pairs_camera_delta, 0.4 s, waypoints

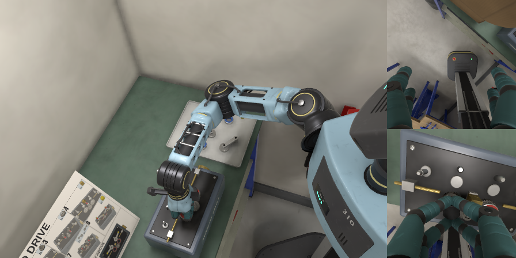R -26 242 1026, 10 57 82, 14 -82 55, 0, tips 19 -5 131, 19 6 131, -19 6 131, -19 -6 131. L 104 385 651, 10 57 82, -25 -78 57, 112, tips 19 66 131, 19 -66 131, -19 -66 131, -19 66 131. Base. Camera 1978, -10 -57 -82

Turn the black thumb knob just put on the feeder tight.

R: position x=-2 y=-7 z=-9 rotation rx=-1.9 ry=-10.8 rz=-15.8 grip=+11 thumb thumb_x=+0 thumb_y=-8 thumb_z=+0 index index_x=+0 index_y=+7 index_z=+0 middle middle_x=+0 middle_y=+9 middle_z=+0 ring ring_x=+0 ring_y=-8 ring_z=+0 | L: position x=+0 y=+0 z=+0 rotation rx=+0.0 ry=-0.1 rz=+0.0 | base forward=+0 left=+0 turn_left=+0.0
